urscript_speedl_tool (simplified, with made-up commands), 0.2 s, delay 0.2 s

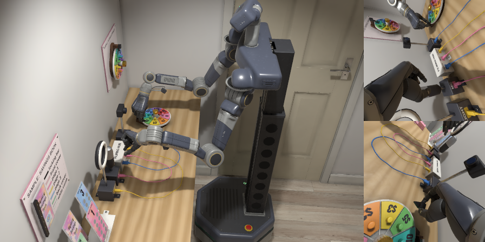R -218 1271 1642, -11 99 4, -32 0 -95, 4, tips 15 33 124, 16 59 125, 7 44 64, -10 42 57, -22 41 51. L -249 1156 1253, -63 77 -12, 19 0 -98, 8, tips 15 -30 124, 15 -63 126, 7 -44 74, -10 -40 66, -22 -40 59. Base. Camera 2148, 0 62 79, 100 -1 0

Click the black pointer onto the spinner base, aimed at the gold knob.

right: speedl(in_tool([-0.064, -0.135, 0.022, -0.05, -0.02, -0.54]), a=5)
right: rq_move(255)
right: set_thumb([0.000, 0.000, 0.000])
right: set_index([0.000, 0.000, 0.000])
right: set_middle([0.000, 0.000, 0.000])
right: set_ring([0.000, 0.000, 0.000])
right: set_little([0.000, 0.000, 0.000])
left: speedl(in_tool([0.000, 0.000, 0.000, 0.00, 0.00, 0.00]), a=5)
left: rq_move(234)
left: set_thumb([0.000, 0.000, 0.000])
left: set_index([0.000, 0.000, 0.000])
left: set_middle([0.000, 0.000, 0.000])
left: set_ring([0.000, 0.000, 0.000])
left: set_little([0.000, 0.000, 0.000])
set_base([0.000, 0.000, 0.00])
